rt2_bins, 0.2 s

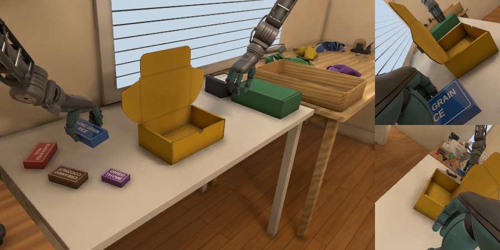R 74 -278 868, 2 6 -100, 18 98 7, 29, tips 15 25 124, 21 69 125, 4 69 125, -13 69 122. L 258 253 837, 10 -15 -98, -2 99 -16, 53, tips 15 -13 124, 21 -81 125, 4 -81 125, -13 -81 122. Base. Camera -450 680 1271, 56 -69 -46, -77 -64 4

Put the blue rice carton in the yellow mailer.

0 128 128 128 128 128 128 177 128 128 128 128 128 128 128 128 128 128 128 128 96 119 138 126 128 123 153 128 128 128 128 128 128 128 128 128 129 129 128 128 128 128
